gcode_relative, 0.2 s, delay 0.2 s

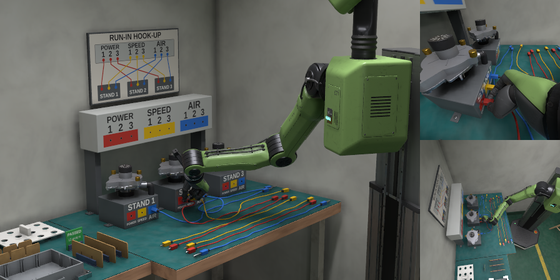R 389 -594 51, 40 -44 -81, -85 -50 -15, 0, tips 10 43 121, 15 63 126, 7 45 62, -10 43 56. Base. Camera 863 1562 733, -25 -95 -21, -97 25 -1

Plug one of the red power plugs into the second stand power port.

G91 G1 X-3.4 Y3.0 Z-0.9 A-0.1 B0.0 C-0.1 S0.5
